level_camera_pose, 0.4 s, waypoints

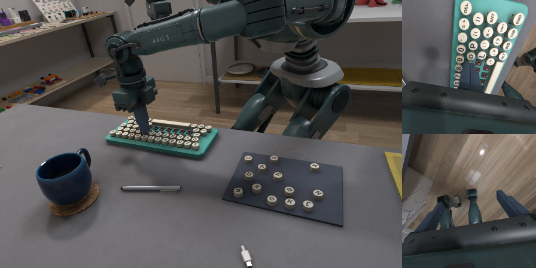R -157 198 984, 0 100 0, -41 0 91, 110. L -185 340 616, 1 100 1, 45 -1 89, 0. Base. Camera 385, -5 52 85, 99 10 0
R461550496500600500459500591110 L454585404501600501545499589000 B500500500

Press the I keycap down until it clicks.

L454586404500600500545500589000
